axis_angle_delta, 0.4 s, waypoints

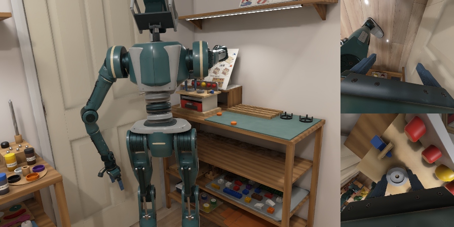R 567 -136 1017, -1 0 -100, 32 -95 -1, 53. L 130 328 514, 14 -14 -98, 72 70 0, 110. Base. Camera -1325 -215 1387, 95 12 -28, 11 -99 -6

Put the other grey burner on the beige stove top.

right position: 0.0 0.0 0.0; rotation: 0.29 0.95 0.14 0.2; gripper: 6.8
left position: 0.1 0.0 0.0; rotation: 0.07 0.23 -0.97 0.7
base: 0.0 0.1 0.0
